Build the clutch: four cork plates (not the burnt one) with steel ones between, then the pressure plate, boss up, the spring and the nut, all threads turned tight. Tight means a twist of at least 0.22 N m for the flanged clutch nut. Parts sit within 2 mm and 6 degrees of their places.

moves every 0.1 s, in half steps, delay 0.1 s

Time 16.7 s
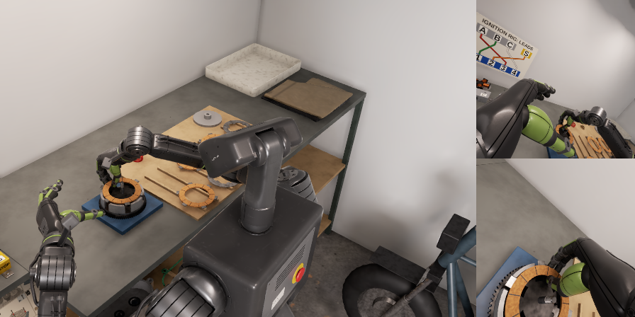C535 R428754571499600505419496558009t516535624i524559625m507559625r490543556l478542551e520731568 L429699484540523589586524455096t515512623i521394624m504394625r487393622l472396602e437749377

R503496499498500499500
R502496501
R502496501
hold
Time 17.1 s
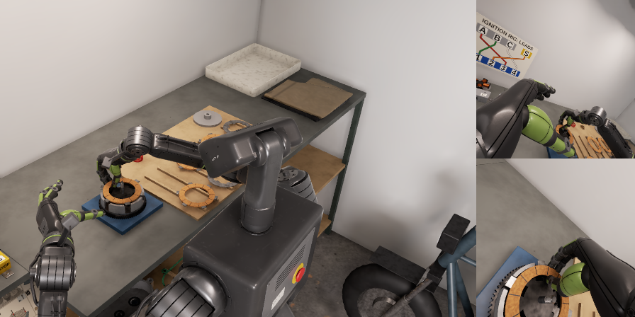C535 R428754571500600504419497559009t516535624i524559625m507559625r490543556l478542551e520731568 L429699484540523589586524455096t515512623i521394624m504394625r487393622l472396602e437749377

hold
Rt501506498i499497499m499497498
Rt499500500i500499500m500499500
Rt500498500i500502500m500502500
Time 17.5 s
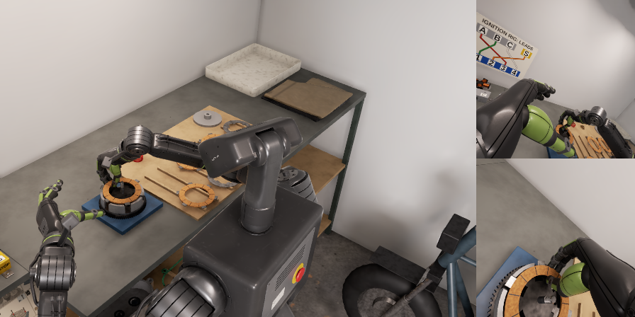C535 R428754571500600504419497559010t516534624i524559625m506559625r490543556l478542551e520731568 L429699484540523589586524455096t515512623i521394624m504394625r487393622l472396602e437749377

Rt500497500i500505500m501505500
Rt500494500i500507500m500507500r500499502l500499501
Ri500505500r500498506l501498505
Rt500496500r500499504l501499503
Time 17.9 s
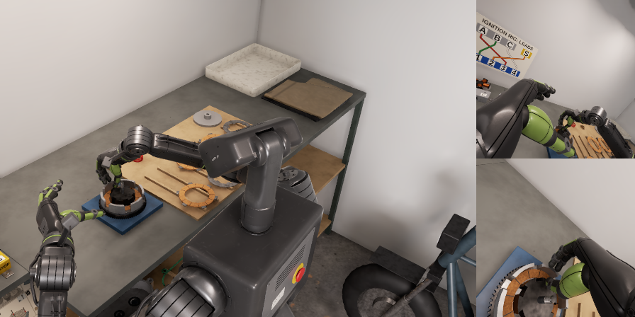C535 R428754571500600504419497559022t515528625i524566625m507566625r490542558l478541552e520731568 L429699484540523589586524455096t515512623i521394624m504394625r487393622l472396602e437749377

Rr500497504l501498505
R503492499r500499505l501499504
R503480499
R504464500497498501500
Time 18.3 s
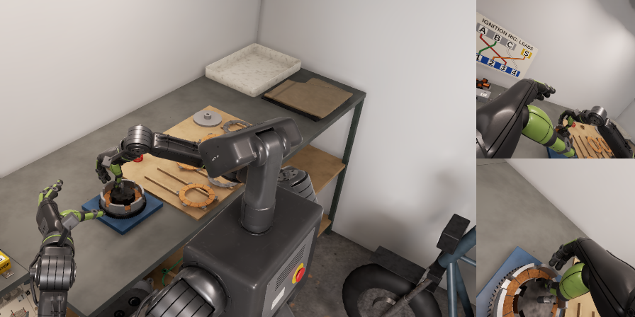C535 R428752571500600504419497559024t515527624i524566625m507567625r490540564l479539558e520730568 L429699484540523589586524455096t515512623i521394624m504394625r487393622l472396602e437749377

R506454496496498500500r500500502l500500501
R509452493496500500500l500500501
R512462492494500500500r500500501
R511476494
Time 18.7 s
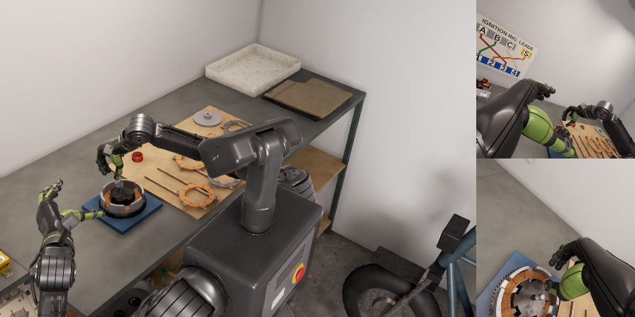C535 R430744570500600501419499558024t515527624i524566625m507567625r490540566l478539559e519727569 L429699484540523589586524455096t515512623i521394624m504394625r487393622l472396602e437749377

R506488496498500499500
hold
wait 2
Rt499496501i499506502m499496498
Rt499484502i497519503m498484486
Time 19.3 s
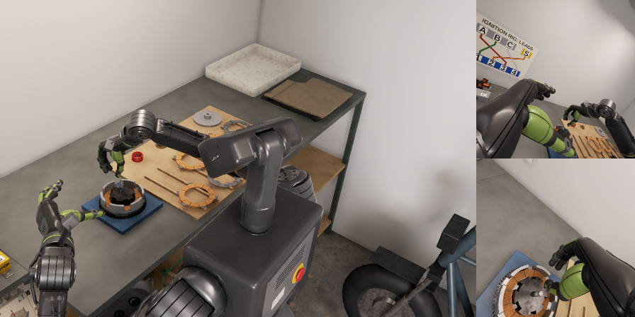C535 R430742569500600500419500558024t515527624i524566625m507567625r490540566l478539559e519726569 L429699484540523589586524455096t515512623i521394624m504394625r487393622l472396602e437749377

Rt500471501i496529501m499479469
Rt500467498i493531497m500482458
Rt501475497i494522496m501493465
Rm501498483
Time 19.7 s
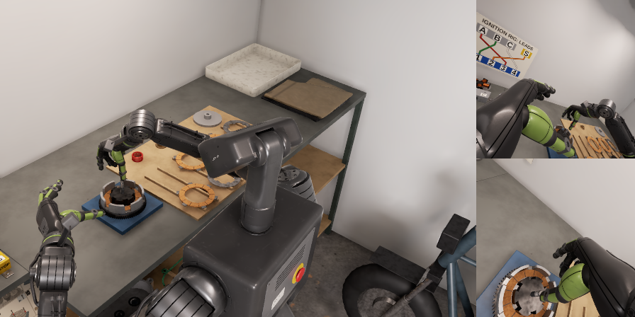C535 R430742569500600500419500558059t515497625i518599626m505544588r490540566l478539559e519726569 L429699484540523589586524455096t515512623i521394624m504394625r487393622l472396602e437749377

Rm501499494
Rm500500497
R504496502t500505501i500495502
R512492507505500504500t500515501i500488502
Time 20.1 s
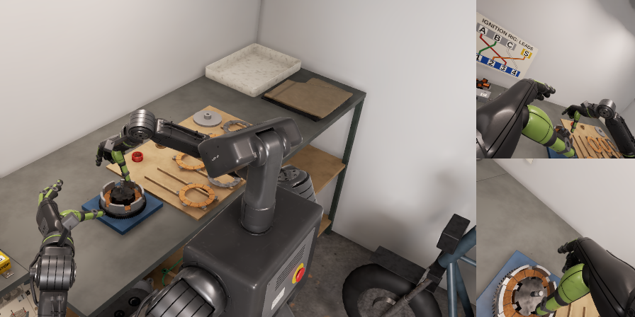C535 R430742569500600500419500558071t515488623i516606624m506543576r490540566l478539559e519726569 L429699484540523589586524455096t515512623i521394624m504394625r487393622l472396602e437749377

R524488514509500510500t500515499
R541482526515500515500t499512496i499488497
R555474535522500520500t499510490i499490491
R563470541524500525500t501511484i500488485
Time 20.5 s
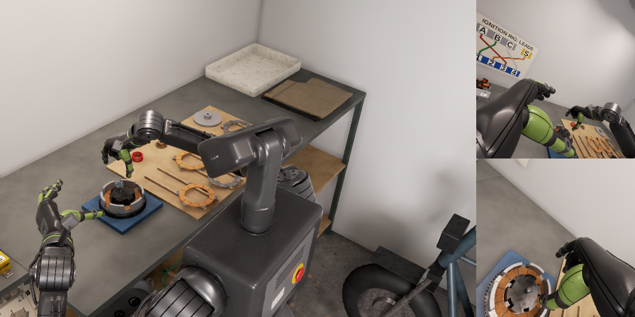C535 R436739574491599509419488557046t515505622i515590624m506544575r490540566l478539559e530727573 L429699484540523589586524455096t515512623i521394624m504394625r487393622l472396602e437749377

R565470542526500526500t501510486i501489485
R567470542526502526500t501511491i501490490e602488514
R567470542526500526500t501511497i502490496
R572472547527500524500t500504499i500497498
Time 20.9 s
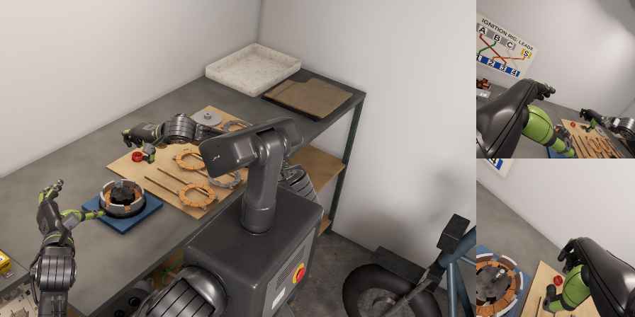C535 R449733584473592528425461553025t516519607i516575608m506544575r490540566l478539559e554726576 L429699484540523588586524455096t515512623i521394624m504394625r487393622l472396602e437749377

R577480549524500521500t500508498i501492497m500500497r500501498l501500498
R584496549513500512500t500499500i500496500m501500500r500501500l501500500
R588514549499500502500t501500500i500497501r500500501
R583532545487500490500t501499501i500501502m500500501r500500501l500500501
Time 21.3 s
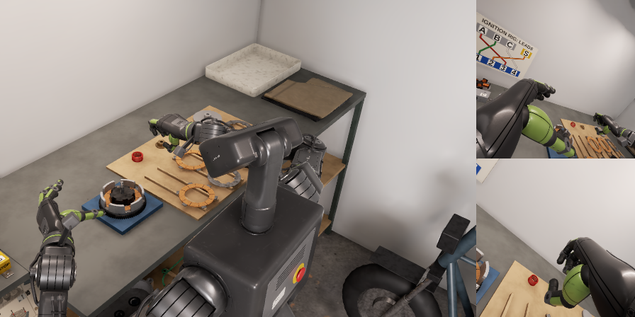C535 R466730596462584540430446547016t517525606i517568606m506544573r490541565l479539559e580714574 L429699484540523588586524455096t515512623i521394624m504394625r487393622l472396602e437749377

R578546541476500479500t500507498i501493498m500500498r500500499l500500499
R574552537471500475500t500502500i500499500m499500500r500499500l500500501
R572554536471500475500t500505498i501495498m500500499r500500499l500500499
R572554536472500473500t500498501i499504501m500500501r500500501l500500501
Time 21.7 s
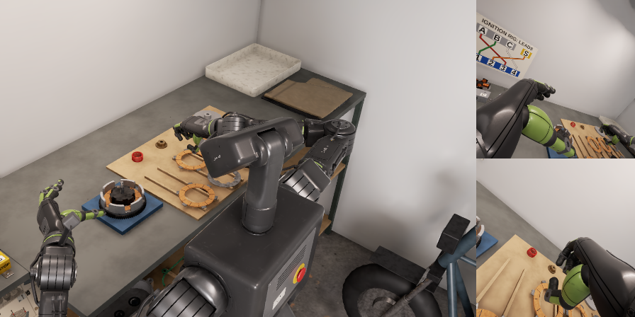C535 R483741604475594524423465554011t517528605i518565607m506544573r490540566l479539559e591698570 L429699484540523589586524455096t515512623i521394624m504394625r487393622l472396602e437749377

R572554536474500474500m500500501
R563556530478500480500
R554558526484500487500
R540548518492500493500
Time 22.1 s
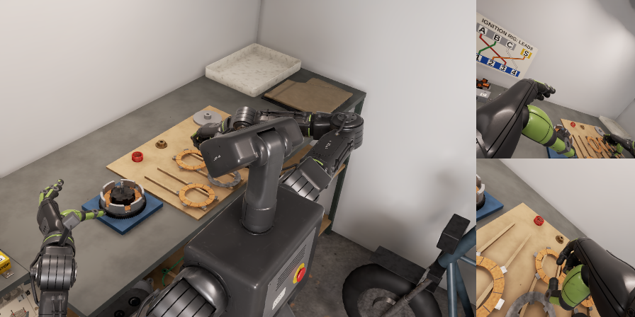C535 R498754611491599507419488558014t517526606i517568607m506543574r490540566l479539560e593694568 L429699484540523588586524455096t515512623i521394624m504394625r487393622l472396602e437749377

R524536510
R509518504
hold
hold
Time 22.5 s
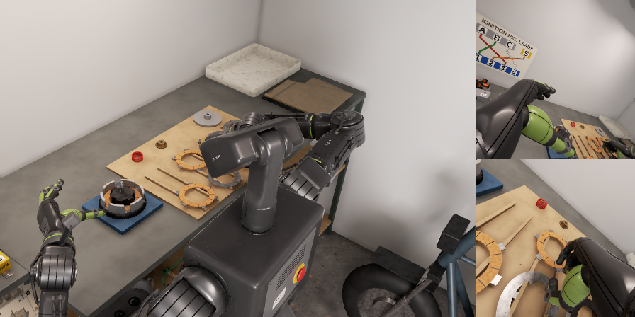C535 R503761614493600505419491558015t517526606i517568607m506543574r490540566l479539560e593694568 L429699484540524588586524455096t515512623i521394624m504394625r487393622l472396602e437749377

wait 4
R499498497
hold
hold
R500506494
R502518490498500499500
R504530491
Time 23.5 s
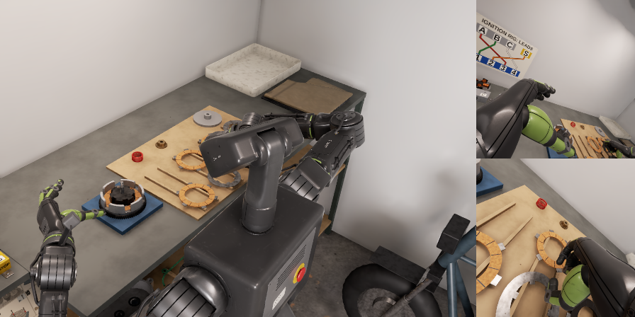C535 R503762613493600505419491558015t517526606i517568607m506543574r490540566l479539560e593694568 L429699484540524588586524455096t515512623i521394624m504394625r487393622l472396602e437749377

R503534493
R500530494
R502524496
R502512496
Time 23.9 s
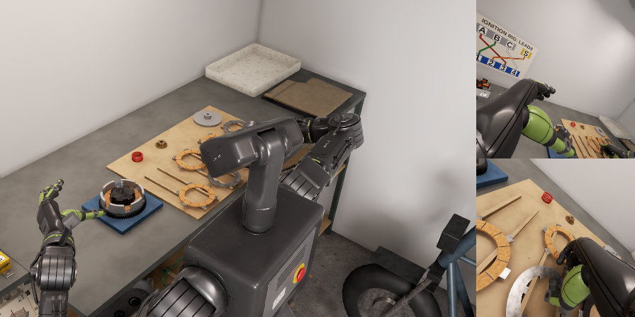C535 R503769612493600504419492558015t517526606i517568607m506543574r490540566l479539560e592697569 L429699484540524588586524455096t515512623i521394624m504394625r487393622l472396602e437749377

R499502497
hold
hold
hold
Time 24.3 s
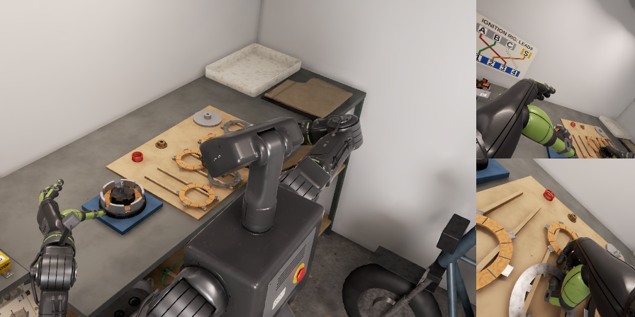C535 R503771612493600504419492558015t517526606i517568607m506543574r490540566l479539560e592697569 L429699484540524588586524455096t515512623i521394624m504394625r487393622l472396602e437749377

hold
R501496498
hold
R500498500
R500498500
hold
